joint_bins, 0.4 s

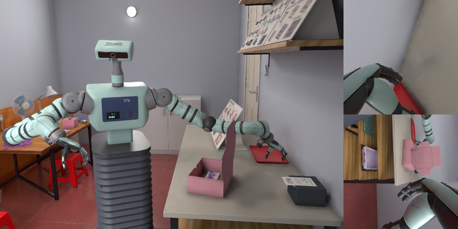R joints 27 63 -10 123 104 -75 -38, 465 -224 173, 53 2 -84, -3 100 0, 56, tips 13 5 105, 18 73 105, 4 74 105. L joints 23 55 24 55 34 -88 45, 378 768 46, -35 14 -93, -50 -86 6, 70, tips 13 2 105, 18 -81 105, 3 -80 106. Torso joints 225. Base. Camera 1534 -151 573, -94 28 -20, 29 96 -2

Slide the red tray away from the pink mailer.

129 128 127 127 128 128 128 178 128 128 128 128 128 128 128 128 128 127 127 125 126 125 134 127 206 128 126 128 128 131 128 128 130 128 128 128 128 128
